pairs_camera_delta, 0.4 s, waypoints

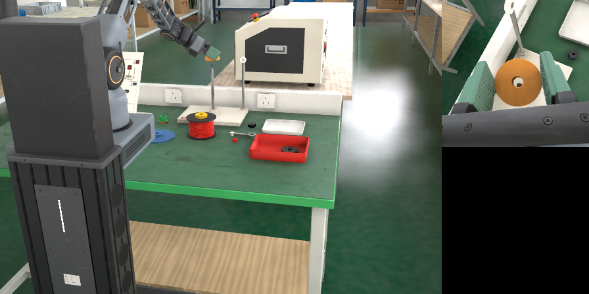R -30 -358 1882, 79 39 46, 33 36 -87, 54. Base. Camera 651, -2 -92 -38

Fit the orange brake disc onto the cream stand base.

position x=+1 y=+124 z=+52 rotation rx=+0.2 ry=+0.0 rz=-1.0 grip=-8 | base forward=+0 left=+0 turn_left=+0.0
